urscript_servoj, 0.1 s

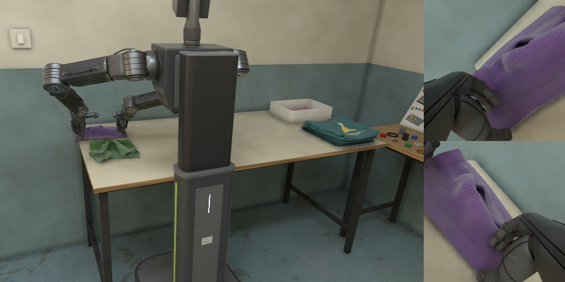R joints 58 -13 -93 52 22 -60 78, 545 168 30, 5 1 -100, 99 14 5, 36, tips 13 15 104, 17 63 106, 3 64 105, -10 64 103, -23 66 92. L joints 70 60 -109 85 35 -23 65, 558 359 28, 5 0 -100, -100 5 -5, 35, tips 12 -15 104, 17 -63 105, 3 -63 105, -11 -64 102, -23 -66 92. Torso joints 767. Base. Camera -1188 534 658, 83 -43 -36, -44 -90 6
servoj([1.0160, -0.2323, -1.6286, 0.8998, 0.3766, -1.0491, 1.3582]) # right
rq_move(142) # right
set_thumb([0.013, 0.015, 0.104]) # right
set_index([0.017, 0.063, 0.106]) # right
set_middle([0.003, 0.064, 0.105]) # right
set_ring([-0.010, 0.064, 0.103]) # right
set_little([-0.023, 0.066, 0.092]) # right
servoj([1.2249, 1.0492, -1.9001, 1.4796, 0.6067, -0.4052, 1.1388]) # left
rq_move(144) # left
set_thumb([0.012, -0.015, 0.104]) # left
set_index([0.017, -0.063, 0.105]) # left
set_middle([0.003, -0.063, 0.105]) # left
set_ring([-0.011, -0.064, 0.102]) # left
set_little([-0.023, -0.066, 0.092]) # left
set_torso([0.767])
set_base([0.000, 0.000, 0.0000])

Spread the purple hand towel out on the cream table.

servoj([0.9889, -0.2562, -1.6380, 0.8322, 0.3578, -1.0035, 1.3609]) # right
rq_move(143) # right
set_index([0.018, 0.063, 0.106]) # right
set_middle([0.003, 0.063, 0.105]) # right
set_ring([-0.010, 0.064, 0.102]) # right
servoj([1.1780, 1.0238, -1.8786, 1.4336, 0.5706, -0.3814, 1.1634]) # left
rq_move(145) # left
set_thumb([0.013, -0.015, 0.104]) # left
set_index([0.017, -0.063, 0.106]) # left
set_middle([0.003, -0.062, 0.105]) # left
set_base([0.000, 0.000, 0.0001])
